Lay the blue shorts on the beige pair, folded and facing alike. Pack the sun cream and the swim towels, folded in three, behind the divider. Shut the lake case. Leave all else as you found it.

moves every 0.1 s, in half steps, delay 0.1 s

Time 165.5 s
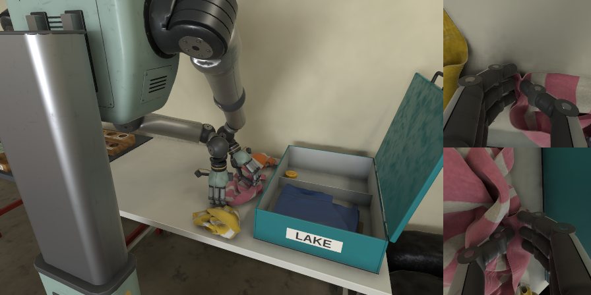C523 R533649501549582470570443457003t500489645i523508647m500509647r477511647e504546456 L495655476501600502529498596003t500512645i523492647m500492647r477493647e418567470

Rt500506499i500494499m500493499r500494499 L497500499t500495500i500505500m500507499
Rt500507499i500495499m500492498r500494499 L497498499t500498499i500505500m500508499
R499498498t500503499m500496498r500494500 Lt500493497i500502499m500506497r500504498
Lt500484492i500506497m500511495r500508496
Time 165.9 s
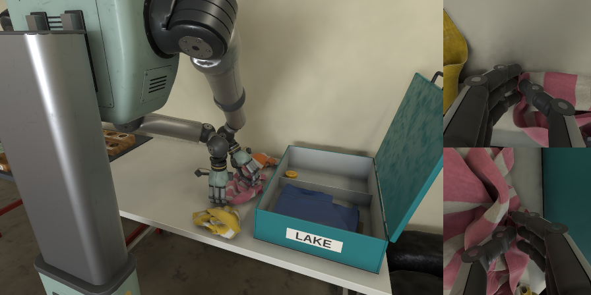C523 R533649501549582471570443457000t500490647i523502647m500508649r477505646e504546456 L495655476501600502529498596001t500511646i523497647m500493649r477499647e418567470

Rt500513494i500496498m500489496r500497498 Lt500476487i500509494m500515492r500512494
Rt500521489i500492496m500485494r500494496 Lt500475486i500510495m500517492
Rt500527484i500489494m500481491r500491494 Li500506497
Rt500525485m500480491
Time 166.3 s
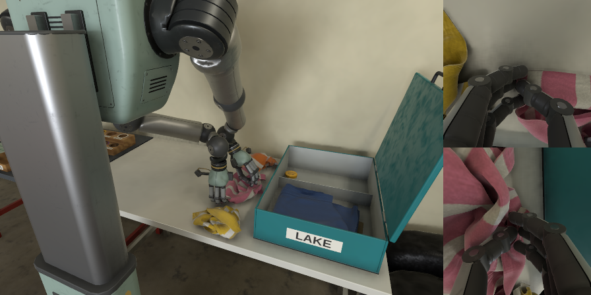C523 R533649501549582470570443457000t500493646i523497645m500509649r477500645e504546456 L495655476501600502529498596000t500506644i523506642m500490649r477508642e418567470

Rt500520488i500495498 Lt500486492
Ri500499500r500499500
Lt500488493
Rt500513492
hold
R499494496501500502500t500509493i500503501m500482492r500502500 Lt500492495i500497501m500516493r500497501
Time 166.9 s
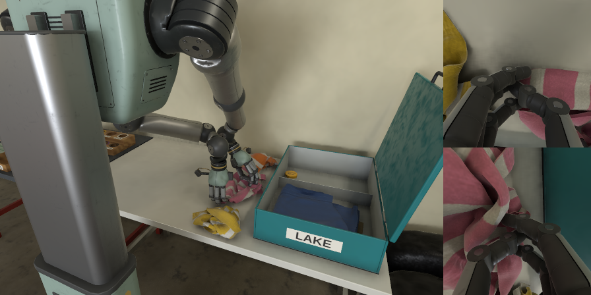C523 R533649501549582471570443457000t500503641i523490641m500511650r477493642e504546456 L495655476501600502529498596000t500498640i523508641m500490649r477511641e418567470

R499492496502502503500t500493500i500515504m500498497r500515503 L499496498498500501500t500506501i500485504m500503496r500485504
R499488498506504505500t500475503i500528505m500511497r500529505 L498492501t500520504i500478505m500490498r500472505
R501484497507506507500t500470504i500532504m500516497r500525504 L499488503t500526505i500474504m500485498r500469504
R499484496506506508500t500474503m500514498r500517502 L499486503498500501500
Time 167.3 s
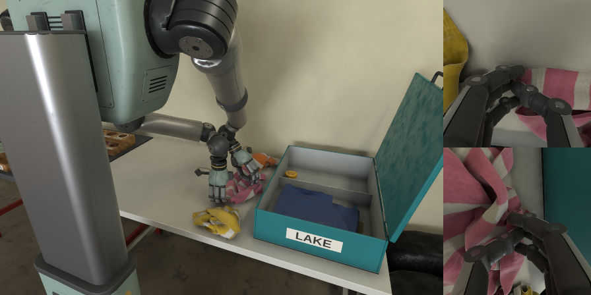C523 R533648501547584472571446455000t500496642i523502644m500513648r477506644e507546456 L495654476500600501529499596000t500503641i523497644m500489647r477499644e419566470

R499484496506506508500i500515501m500510500r500513501 L499486503t500516502i500485501r500485501
R499484496507506510500 L499486503497500499500m500496500
R501484497507508510500i500504500 L499486503
R501482497507508510500m500501500 L498486504498500501500r500499500
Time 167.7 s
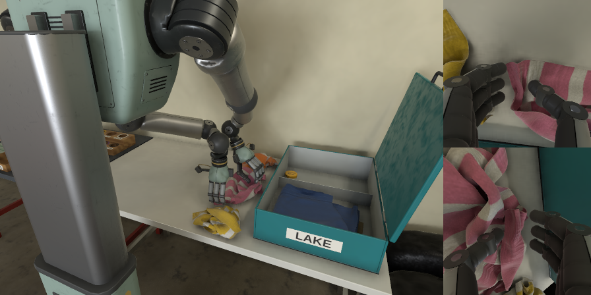C523 R533645501540588474572453449038t500472645i523526647m500527647r477526647e514547453 L495652477500600500529500596033t500525645i523476647m500475647r477475647e419566471

R498484497507506510500 L498486504498500501500
R499486496507506507500 L499488503498500501500
R501486497507508507500 L499488503498500501500
R499486498506506508500 L497488502497500499500
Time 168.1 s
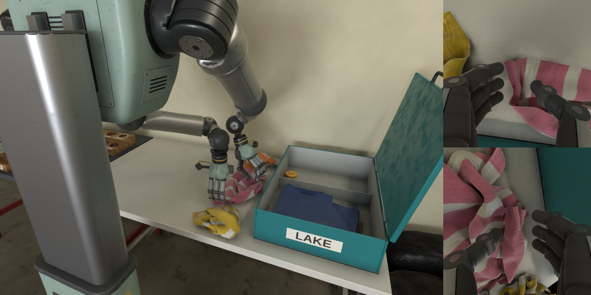C523 R533642501532592477572461443040t500471645i523528646m500528647r477528647e520548449 L495649478500600498529502596035t500528645i523474647m500474647r477474647e420565471

R501488497503504505500 L497490502
R498490497502502503500 L498494501498500501500
R496494498501502502500 L497496499
hold
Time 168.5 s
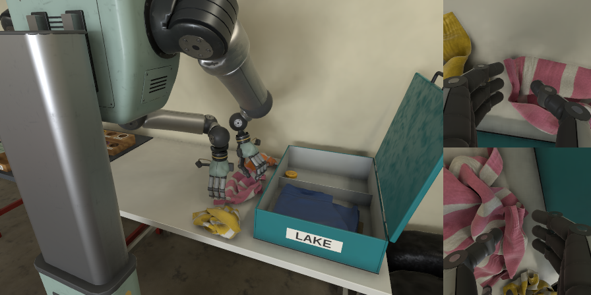C523 R533640501527594479572466440040t500471645i523528646m500528647r477528647e523548447 L496647479499600497529503596035t500528645i523474647m500474647r477474647e421565471

hold
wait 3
R497498499
hold
hold
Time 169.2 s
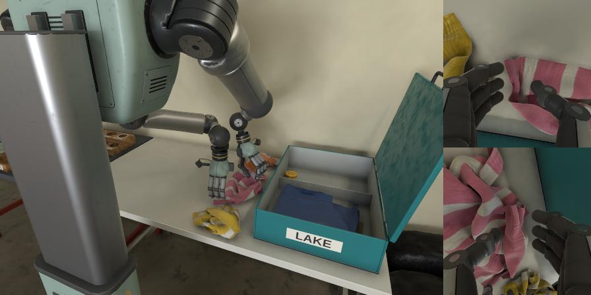C523 R533640501527594479572466439040t500471645i523528646m500528647r477528647e523548447 L495647479499600497529504596035t500528645i523474647m500474647r477474647e421565471

hold
R499500498502498503500t500497500i500503500m500503500r500503500 L498500501t500503500i500497500m500497500r500497500
R501504497506496508500 L498502504500498500500m500496500r500496500
R503508498508494512500 L497502507500496500500t500503500i500497500
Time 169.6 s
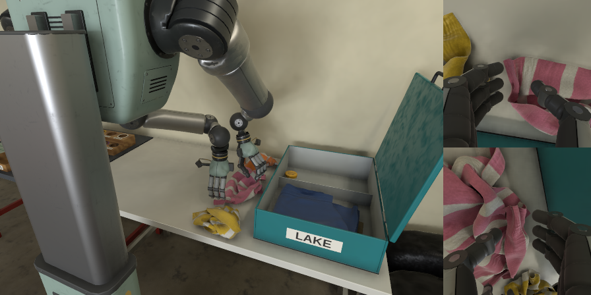C523 R533641501525595481573468439042t500470645i523529646m500529647r477529647e524548447 L495648479499600496529504596038t500529645i523473647m500473647r477473647e421564471

R504510499509492513500 L496502508502494499500
R507510500509490513500 L494504509502494499500
R504510499510492515500 L494506509500496500500
R503510498510492515500 L496504508500496500500
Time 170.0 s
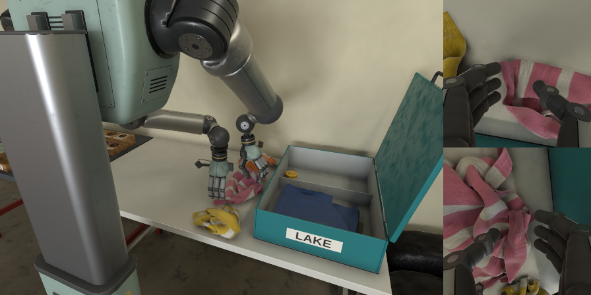C523 R534643502517598488579479443045t500468645i523531646m500531647r477531647e530550441 L495649481499600497525503597042t500531645i523471647m500471647r477470647e421565472

R504512499509492513500 L497506507500496500500
R502518499507494510500 L498512504500496500500
R500522500503498505500 L497516502
R497522499502500503500e496496508 L496518501
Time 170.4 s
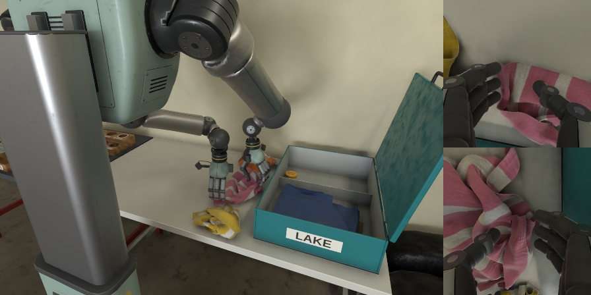C523 R535647502509599494583490446045t500468645i523531646m500531647r477531647e534552435 L495651483499600497522503597043t500531645i523471647m500470647r477470647e421564473

R497522499e497494509 L496518501
R499518498e496494508 L497516499
R496512498e495496506 L499512498
R498504497e497496507
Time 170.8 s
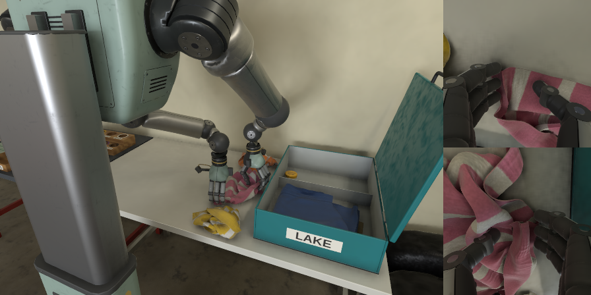C523 R535652502507600495584491446045t500468645i523531646m500531647r477531647e533552436 L495655483499600497522503597042t500530645i523471647m500470647r477470647e421564473

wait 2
Lt500502500
hold
R497498499
Rt500503500i500497500m500496500r500496500 Lt500497501i500504500m500504500r500504500
R499498498t500504500i500495500m500495500r500494500 Li500505500m500506500r500505500
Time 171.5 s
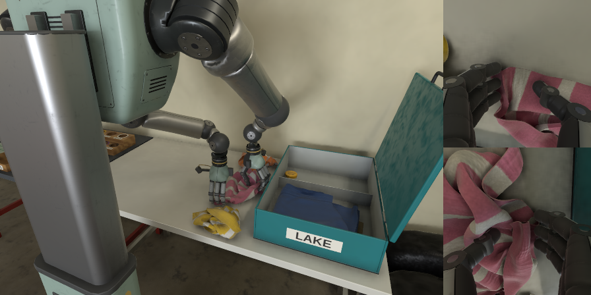C523 R535653502508600495583491446045t500468645i523531646m500531647r477531647e533551437 L495655483499600498522502597042t500530644i523471647m500471647r477470647e421564473

Rt500504500m500495500 Lt500496501i500505500r500505500
Rt500504500i500495500m500494500r500494500 Lt500495500i500505500m500506500r500505500
Rt500504500i500495500m500495500r500494500 Lt500495500i500505500m500506500r500505500
Rt500504500i500495500m500494500r500494500 Lt500495500i500505500m500506500r500505500
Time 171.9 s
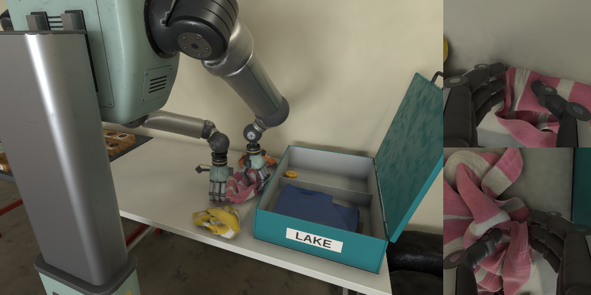C523 R535653502508600495584491446037t500472645i523526646m500526647r477525647e533551437 L495655483499600498522502597033t500528645i523476647m500476647r477475647e421564473

Rt500504500i500495500m500494499r500494499 Lt500495500i500505500m500506500r500505500
Rt500504500i500495500m500494499r500494499 Lt500495500i500505500m500506500r500505500
Rt500504500i500495500m500495500r500494500 Lt500495500i500505500m500506500r500505500
Rt500504500i500495500m500496500 Lt500496500i500505500m500506500r500505500
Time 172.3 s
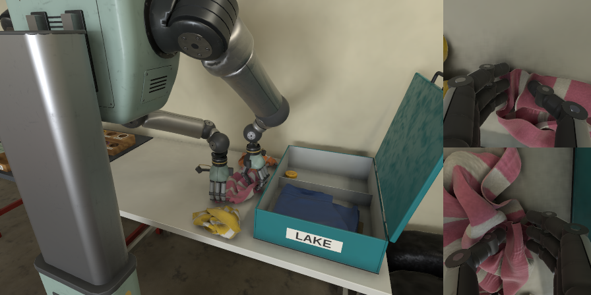C523 R535653502508600495584491446026t500476645i523520646m500519646r477518646e533551437 L495655483499600498523502597022t500523645i523482647m500483647r477481647e421564473

Rt500504500i500495500m500496500r500496500 Lt500496501i500505500m500506500r500505500
Rt500504500i500495500m500495500r500495500 Lt500496501i500505500m500506500r500505500
Rt500504500i500495500r500495500 Lt500496501i500505500m500506500r500505500
Rt500504500i500495500m500495500r500495500 Lt500495500i500505500m500506500r500505500
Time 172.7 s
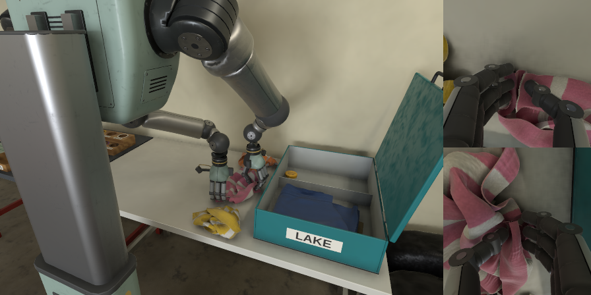C523 R535653502508600495584491446017t500480645i523514647m500515646r477513647e533551437 L495655483499600497523503597010t500518645i523487647m500490647r477487647e421564473

Rt500504500i500495500m500495500r500495500 Lt500495500i500505500m500506500r500505500
Rt500504500i500495500m500495500r500495500 Lt500495500i500505500m500507499r500505500
Rt500504500i500495500m500494500r500494500 Lt500499500i500506500m500502499r500506500
Rt500505500i500495500m500494500r500494500 Li500506500r500506500
